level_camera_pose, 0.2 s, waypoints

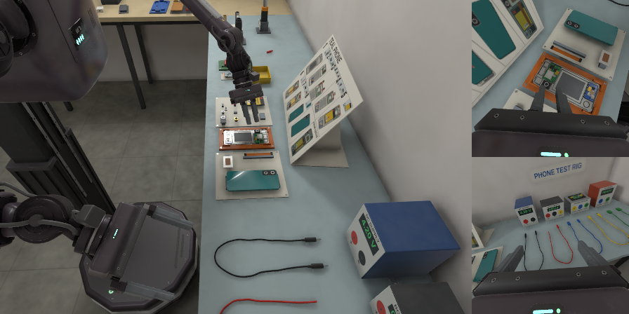R -100 458 196, 88 46 -10, -15 7 -99, 110. L 63 633 783, 26 81 -52, -90 0 -44, 21. Base. Camera 681, 0 73 69, 100 0 0
R475615299588546490485507401110 L516658446526581448410500456021 B500500500

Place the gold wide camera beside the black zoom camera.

R475615299588545490485507401110 L514658448533582453418500443021
